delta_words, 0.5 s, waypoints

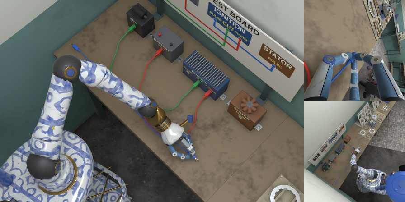R 75 1502 407, 62 58 -53, -34 -41 -84, 11, tips 0 -15 147, 8 5 144, -14 7 146. Camera 1550, -4 92 38, 100 5 0

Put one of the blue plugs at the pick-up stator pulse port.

R right 11 up 25 away 5 ccw 10 close 11t500504498i499500500m502496498
